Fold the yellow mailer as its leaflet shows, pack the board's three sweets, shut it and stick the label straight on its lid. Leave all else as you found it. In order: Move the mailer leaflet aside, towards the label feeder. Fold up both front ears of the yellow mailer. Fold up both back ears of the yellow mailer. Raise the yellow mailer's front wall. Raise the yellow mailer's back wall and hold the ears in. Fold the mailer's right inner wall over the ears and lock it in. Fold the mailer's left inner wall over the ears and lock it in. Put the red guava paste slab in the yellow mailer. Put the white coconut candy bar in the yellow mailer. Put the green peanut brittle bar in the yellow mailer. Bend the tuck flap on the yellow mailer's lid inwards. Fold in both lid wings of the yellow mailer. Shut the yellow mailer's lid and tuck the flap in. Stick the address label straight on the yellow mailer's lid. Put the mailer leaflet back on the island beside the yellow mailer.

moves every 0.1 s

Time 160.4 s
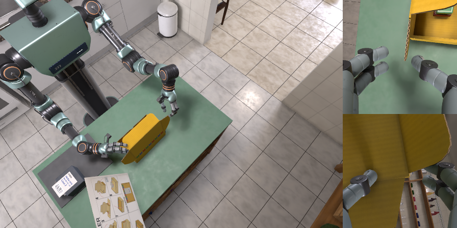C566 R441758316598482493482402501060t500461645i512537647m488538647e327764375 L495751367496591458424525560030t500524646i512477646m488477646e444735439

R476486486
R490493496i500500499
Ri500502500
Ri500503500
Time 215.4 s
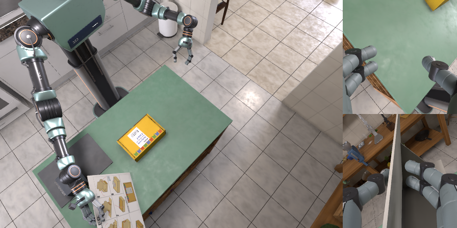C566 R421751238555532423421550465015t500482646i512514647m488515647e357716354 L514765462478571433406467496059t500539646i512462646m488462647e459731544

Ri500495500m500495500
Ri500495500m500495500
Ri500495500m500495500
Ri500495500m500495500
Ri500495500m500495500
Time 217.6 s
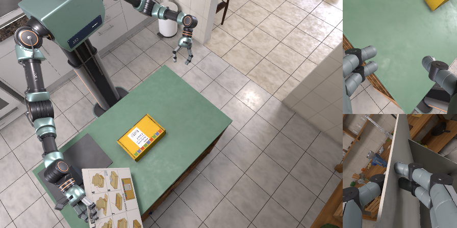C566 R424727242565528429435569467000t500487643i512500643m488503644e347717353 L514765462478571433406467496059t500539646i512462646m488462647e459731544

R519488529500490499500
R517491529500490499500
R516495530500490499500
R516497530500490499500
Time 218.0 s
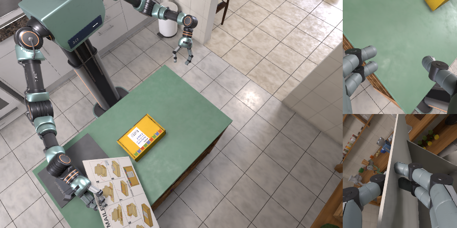C566 R432724253574528439440569459000t500487643i512500643m488503644e344720355 L514765462478571433406467496059t500539646i512462646m488462647e459731544

R516497530500490499500
R515498529500490499500
R514498529500490499500
R513498529500490499500
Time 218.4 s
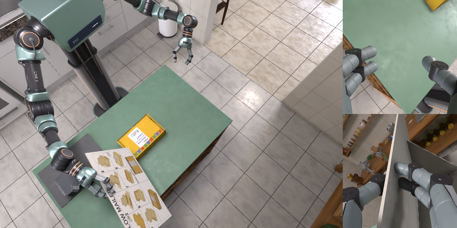C566 R439724265582527449447569451000t500487643i512500643m488503644e342722357 L514765462478571433406467496059t500539646i512462646m488462647e459731544

R513498529500490499500
R512498528500490499500
R511498528501490499500
R511498528501490500500
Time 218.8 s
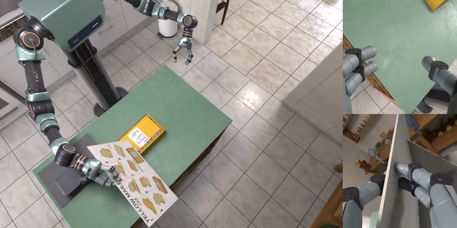C566 R444724277588527461454569444000t500487644i512500643m488503644e342725359 L514765462478571433406467496059t500539646i512462646m488462647e459731544

R511498530500489500500
R513497539500486499500
R515498548500483499500i500484491m500478488
R514498553501481499500
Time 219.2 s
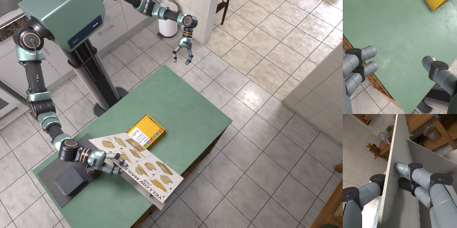C566 R450724292594527478465569436000t500487644i512500643m488503644e341727361 L514765462478571433406467496059t500539646i512462646m488462647e459731544

R512498554501480500500
R509498553500480500500
R507498553500480500500
R505499553501480499500
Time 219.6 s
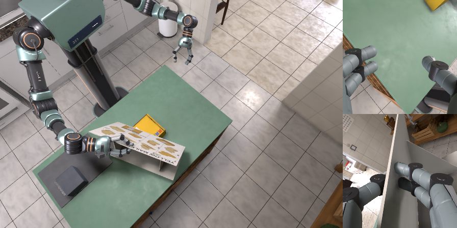C566 R455724314596528505484569429000t500487644i512500644m488503644e342730364 L514765462478571433406467496059t500539646i512462646m488462647e459731544

R502498552501480499500
R499498551501480500500
R497498552500480500500
R494499552500480500500
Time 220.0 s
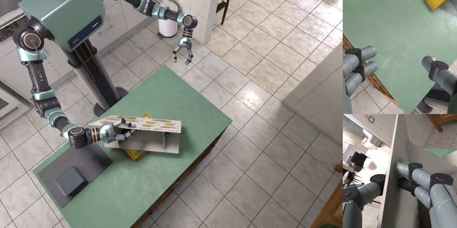C566 R455724336591527531504569428000t500487644i512500644m488503644e344733367 L514765462478571433406467496059t500539646i512462646m488462647e459731544

R491499552501480500500
R489498551501480500500
R486498550501480500500
R484499551501480500500
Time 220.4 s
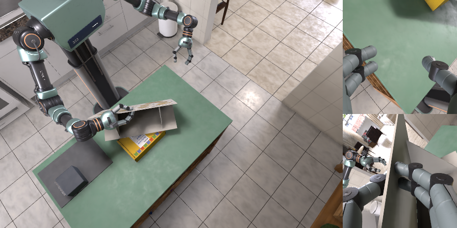C566 R451724357579527555523569432000t500487644i512500644m488503644e345736370 L514765462478571433406467496059t500539646i512462646m488462647e459731544

R481499551501480500500
R479498549501480500500
R477499548500480500500
R479503540501484500500
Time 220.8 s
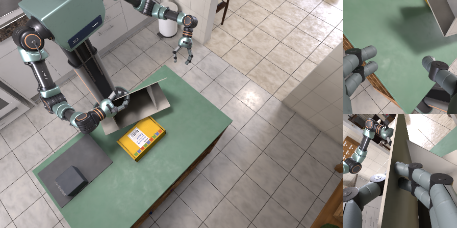C566 R443724378561527575542569441000t500487644i512500644m488503644e347740376 L514765462478571433406467496059t500539646i512462646m488462647e459731543

R482507531501488500500
R484510526501489500500
R485512523500490500500
R491526514
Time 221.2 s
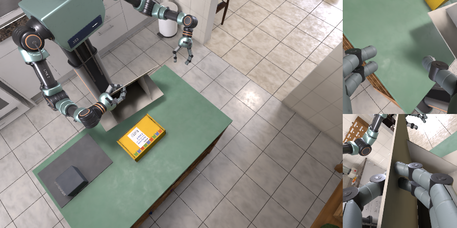C566 R436728390548527583551569448000t500487644i512500644m488503644e347743382 L514765462478571433406467496059t500539646i512462646m488462647e459731543

R496540506m500478487
R499545499501499500500
R500542495
R500531493498500498500i500482489m500480489
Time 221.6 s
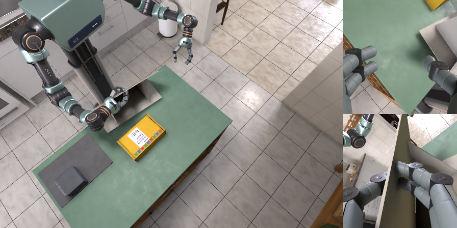C566 R437745392547527584552569449000t500488644i512501645m488503644e347747389 L514765462478571433406467496059t500539646i512462646m488462647e459731543

R500519492496500496500
R498510492491500492500
R498505496489500490500
R498501500492500492500
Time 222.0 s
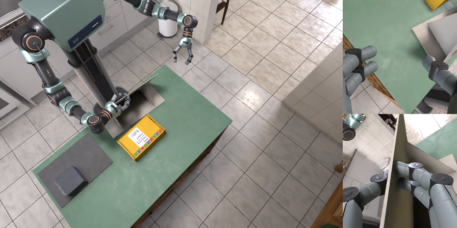C566 R437751390550530581558558443000t500488644i512501644m488503645e345747389 L514765462478571433406467496059t500539646i512462646m488462647e459731543

R498500501497500497500
hold
hold
Rt500521489i500485492m500485492
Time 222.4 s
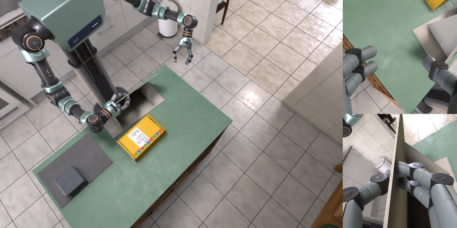C566 R437751390550531580560555441000t500488644i512501645m488502644e344747390 L514765462478571433406467496059t500539646i512462646m488462647e459731543

R499499500t500507497i500495498m500495498
Rt500499500i500501500m500501500
Rt500498500i500502500m500502500
Rt500497500i500503500m500503500
Rt500496500i500504500m500504500
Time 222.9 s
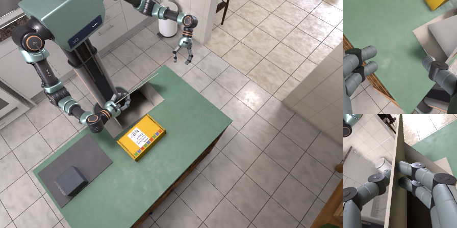C566 R437751390550531581560555441003t500485644i512505645m488505645e344747390 L514765462478571433406467496059t500539646i512462646m488462647e459731543

Rt500487501i500520501m500519501
Rm500519501
Rt500493501i500516501
hold
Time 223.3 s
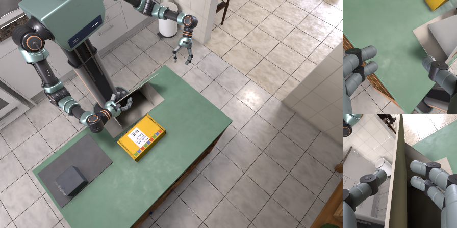C566 R437751390550531581560555441032t500474645i512523646m488523646e344747390 L514765462478571433406467496059t500539646i512462646m488462647e459731543

R498498499
R494492494499500499500
R490485488498500498500i500501500
R488481484497500497500
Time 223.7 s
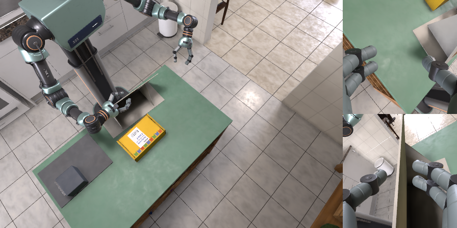C566 R435747387551532580561553440033t500474645i512524646m488525646e342746387 L514765462478571433406467496059t500539646i512462646m488462647e459731543

R487480482498500497500
R483478478499501497500
R478477474501502498500
R476476471502502498500
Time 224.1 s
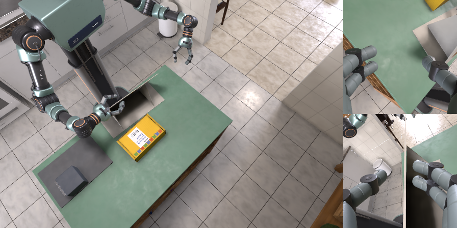C566 R428738377553531579561550439034t500474645i512525646m488525646e335740377 L514765462478571433406467496059t500539646i512462646m488462647e459731543

R475475470503502497500
R475474470503502497500
R476475471503502498500
R476475472502501498500
